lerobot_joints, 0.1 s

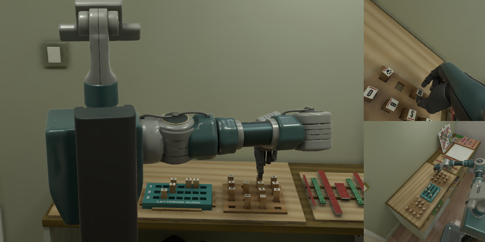R joints 99 90 -115 94 -107 39 -155, 494 -518 71, 1 0 -100, 98 -21 1, 12, tips 15 28 124, 15 66 126, 6 43 74, -10 41 65, -21 39 59. Torso joints 660. Base. Camera -1240 45 830, 94 -17 -31, -17 -98 0
{"j1.pos": 99.1, "j2.pos": 90.3, "j3.pos": -114.8, "j4.pos": 93.7, "j5.pos": -106.8, "j6.pos": 38.9, "j7.pos": -155.1, "grip.pos": 12, "thumb_x.pos": 14.9, "thumb_y.pos": 27.8, "thumb_z.pos": 124.3, "index_x.pos": 15.4, "index_y.pos": 65.7, "index_z.pos": 125.7, "middle_x.pos": 6.3, "middle_y.pos": 43.1, "middle_z.pos": 74.1, "ring_x.pos": -9.5, "ring_y.pos": 40.5, "ring_z.pos": 65.5, "little_x.pos": -21.0, "little_y.pos": 39.2, "little_z.pos": 59.3, "t1.pos": 660.0, "forward.pos": 0.0, "left.pos": 0.0, "turn_left.pos": 0.0}

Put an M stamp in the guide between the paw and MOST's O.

{"j1.pos": 97.1, "j2.pos": 89.4, "j3.pos": -115.9, "j4.pos": 92.8, "j5.pos": -107.2, "j6.pos": 35.8, "j7.pos": -154.3, "grip.pos": 4, "thumb_x.pos": 14.9, "thumb_y.pos": 32.7, "thumb_z.pos": 124.3, "index_x.pos": 15.4, "index_y.pos": 59.5, "index_z.pos": 125.8, "middle_x.pos": 6.2, "middle_y.pos": 43.6, "middle_z.pos": 73.8, "ring_x.pos": -9.5, "ring_y.pos": 40.6, "ring_z.pos": 65.0, "little_x.pos": -21.6, "little_y.pos": 39.3, "little_z.pos": 58.7, "t1.pos": 660.0, "forward.pos": 0.0, "left.pos": 0.1, "turn_left.pos": 0.0}
